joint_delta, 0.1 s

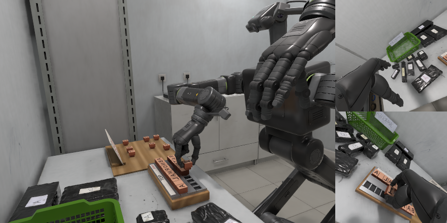R joints 95 9 -88 100 49 -93 90, 507 62 93, 0 0 -100, 100 -2 0, 12, tips 15 28 124, 15 66 125, 7 45 62, -10 43 56, -22 42 51. L joints 120 70 -73 97 85 -92 26, 498 398 336, 0 0 -100, -100 0 0, 96, tips 15 12 123, 21 -106 124, 4 -106 125, -13 -107 122, -28 -104 102. Torso joints 183. Base. Camera 808 664 415, -36 -91 -21, -92 38 -5

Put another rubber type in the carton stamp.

R500502500502500500500488t501510497i502490497m500500500r500499500l500500500 B500500500
